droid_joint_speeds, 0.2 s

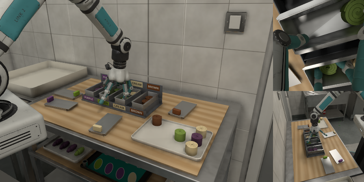R joints -8 39 98 10 46 62, 596 118 56, -6 11 -99, 49 -86 -13, 68, tips 0 -41 147, 110 -36 132, 25 34 147, -25 34 147, -110 -35 132. Torso joints 713. Base. Camera -31 -641 492, 65 65 -39, 70 -71 -2

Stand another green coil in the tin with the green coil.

[0.00, -0.06, 0.01, -0.01, 0.05, 0.01, 0.58, 0.000, 0.000, 0.000, 0.000, 0.000, 0.000, 0.000, 0.000, 0.000, 0.000, 0.000, 0.000, -0.002, -0.005, -0.001, 0.000, 0.000, 0.000, 0.00]
